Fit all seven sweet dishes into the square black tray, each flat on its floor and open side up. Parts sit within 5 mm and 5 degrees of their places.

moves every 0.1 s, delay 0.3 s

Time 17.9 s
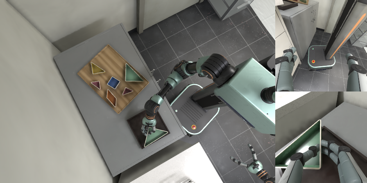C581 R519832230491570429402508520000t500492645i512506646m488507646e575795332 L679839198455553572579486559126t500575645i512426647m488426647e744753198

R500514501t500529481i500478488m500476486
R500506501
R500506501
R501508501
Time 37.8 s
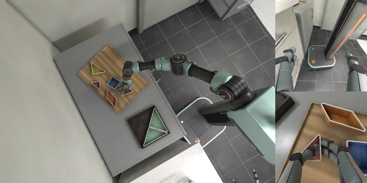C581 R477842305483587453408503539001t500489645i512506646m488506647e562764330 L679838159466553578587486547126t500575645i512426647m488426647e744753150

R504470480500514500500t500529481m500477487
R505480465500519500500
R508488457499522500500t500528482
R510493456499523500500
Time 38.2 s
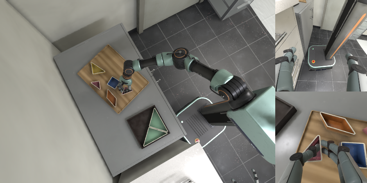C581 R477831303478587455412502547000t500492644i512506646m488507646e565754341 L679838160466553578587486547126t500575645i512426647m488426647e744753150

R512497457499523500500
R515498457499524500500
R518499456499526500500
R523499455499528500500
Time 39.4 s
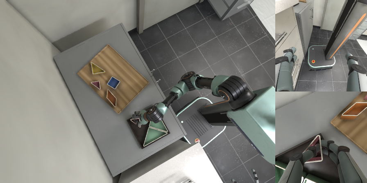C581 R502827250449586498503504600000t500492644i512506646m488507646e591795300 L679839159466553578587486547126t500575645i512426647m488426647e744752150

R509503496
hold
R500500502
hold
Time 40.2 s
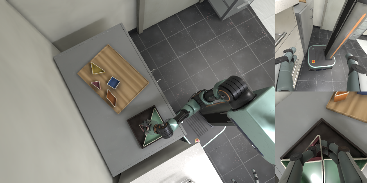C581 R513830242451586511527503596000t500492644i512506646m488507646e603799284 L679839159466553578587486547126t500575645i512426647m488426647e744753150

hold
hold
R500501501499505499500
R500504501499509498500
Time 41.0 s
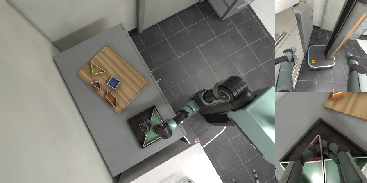C581 R513831243453587514534503594000t500492644i512506646m488507646e601798282 L679839159466553578587486547126t500575645i512426647m488426647e744753150

R502510501t500527483m500476486
R503511501
R502511500
R501511501
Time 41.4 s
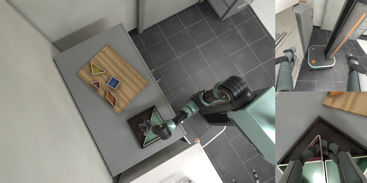C581 R513834243454587514535503594000t500492644i512506646m488507646e602798282 L679839159466553578587486547126t500575645i512426647m488426647e744753150

R501509501
R501506501
R500502501
R500500501
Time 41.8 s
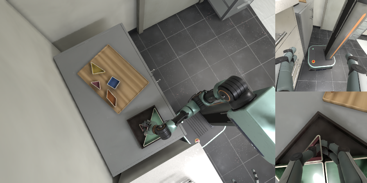C581 R513839242454587514535503594000t500492644i512506646m488507646e603799282 L679839159466553578587486547126t500575645i512426647m488426647e744753150

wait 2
Rt500515493i500487494m500487494
R500499501t500499500i500499500m500499500
Rt500499500i500501500m500501500
R500498501t500498500i500503500m500503500
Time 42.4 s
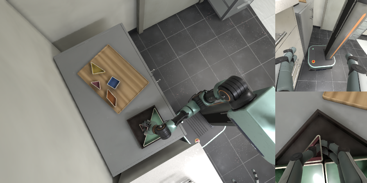C581 R514840242454587514535503594000t500492644i512506646m488507646e603799282 L679839159466553578587486547126t500575645i512426647m488426647e744753150

R500492501t500497499i500504499m500504499
R499484502t500495500i500508500m500506500
R497474506500501500500t500495500m500506500
R493469513501501501500t500497501
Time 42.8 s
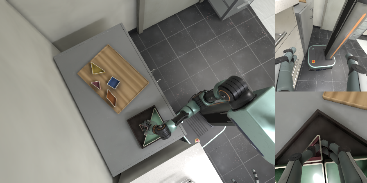C581 R514839242454587514535503594003t500489644i512509646m488510646e603799282 L679839159466553578587486547126t500575645i512426647m488426647e744753150

R485476527501502502500t500498501
R477487540500503502500
R472494548500503502500
R471498550501502502500
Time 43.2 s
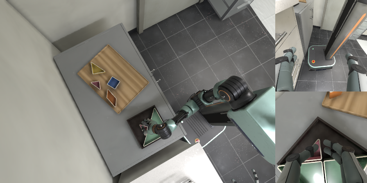C581 R511829245453587515536503593013t500484645i512515646m488515646e598798287 L679839159466553578587486547126t500575645i512426647m488426647e744753150

R473499547501502502500
R473499547501503502500
R473499546501503502500
R473499547501503502500
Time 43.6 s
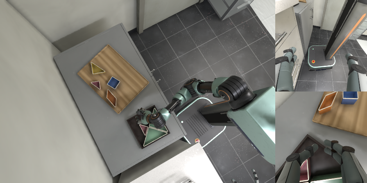C581 R500827265451585518539503592015t500483645i512515646m488516646e585791310 L679838160466553578587486547126t500575645i512426647m488426647e744753150

R473500547500502503500
R472499547500502503500
R473499547501503502500
R473499548501503502500
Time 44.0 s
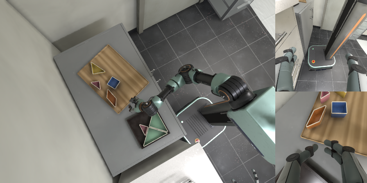C581 R488827285449583521543503590015t500483645i512515646m488516646e576778327 L679839159466553578587486547126t500575645i512426647m488426647e744753150

R473500546501502502500
R473499546501502503500
R473501546501503503500
R476504543501503502500
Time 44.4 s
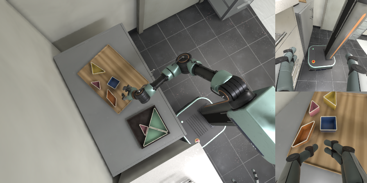C581 R476827305448582524546504589015t500483645i512515646m488516646e571767336 L679838159466553578587486547126t500575645i512426647m488426647e744753150

R480505535501502502500
R486506526
R493504514
hold
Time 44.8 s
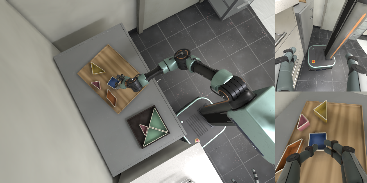C581 R465829323446580527550504587015t500483645i512515646m488516646e567763337 L679838160466553578587486547126t500575645i512426647m488426647e744753150

hold
hold
hold
hold
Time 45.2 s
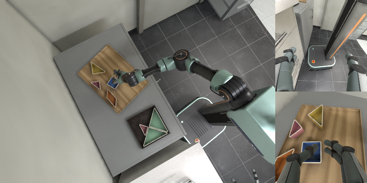C581 R462830328446579528550504587015t500483645i512515646m488516646e567763336 L679838160466553578587486547126t500575645i512426647m488426647e744753150

hold
R501498499
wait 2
R500499501
hold
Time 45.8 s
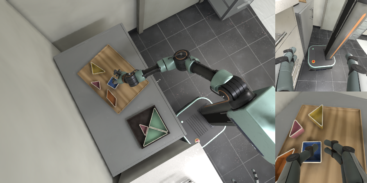C581 R462830328445579528550504587015t500483645i512515646m488516646e567763336 L679838160466553578587486547126t500575645i512426647m488426647e744753150

R500503500500501501500
R500510500
R500517500
R501523501
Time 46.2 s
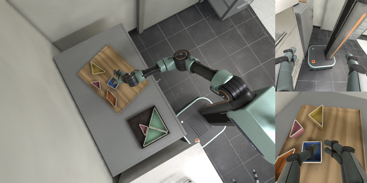C581 R462830328445579528550504587015t500483645i512515646m488516646e567764335 L679838160466553578587486547126t500575645i512426647m488426647e744753150

R501523500
R501518500
R501510500
hold
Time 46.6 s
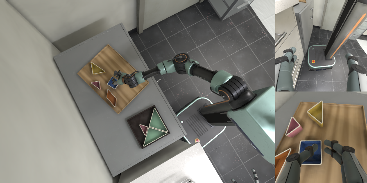C581 R462838328445579528550504586015t500483645i512515646m488516646e567770330 L679838159466553578587486547126t500575645i512426647m488426647e744753150

hold
hold
R500500501t500505500i500495500m500496500
hold
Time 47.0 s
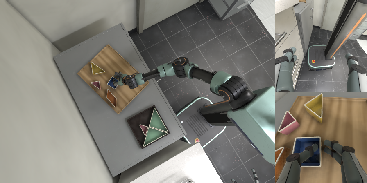C581 R462842328445579528550504586015t500483645i512515646m488516646e567771328 L679838159466553578587486547126t500575645i512426647m488426647e744753150

R501500500t500505500i500495500m500496500
R501500500t500505500i500495500m500496500
Rt500505500i500495500m500496500
R501500501t500500499i500495500m500496500
Rt500499500i500499500m500496500
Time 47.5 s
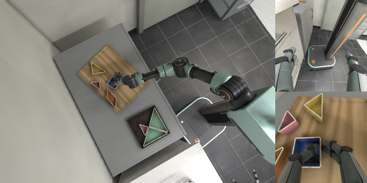C581 R461843328445579528550504586006t500488645i512511647m488512646e567771327 L679838159466553578587486547126t500575645i512426647m488426647e744753150

R501498501m500496500
R501491500t500506498i500495498m500497499
R501481500500499501500t500518491i500485493m500489494
R501470498500495501500t500528483i500477488m500480489
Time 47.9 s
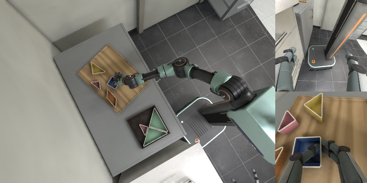C581 R462843328445579528550504586002t500489646i512508647m488508646e567771328 L679838159466553578587486547126t500575645i512426647m488426647e744753150

R502464493500490500500t500531480i500476487m500476486
R505468476500481500500
R509479458500473500500
R513489449499469500500t500529481
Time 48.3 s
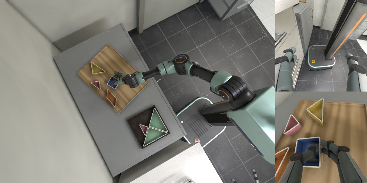C581 R462834327443578526546504589000t500491645i512505646m488507646e568764336 L679838159466553578587486547126t500575645i512426647m488426647e744753150

R516495447499467499500
R519498448500467499500
R522499449500466500500
R525499452499466500500
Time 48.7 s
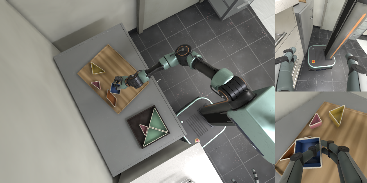C581 R465827309438578502509504599000t500492645i512505646m488507646e569757343 L679838160466553578587486547126t500575645i512426647m488426647e744753150

R527499453499466500500
R530499455500467500500
R533499456500466500500
R536499458499466500500
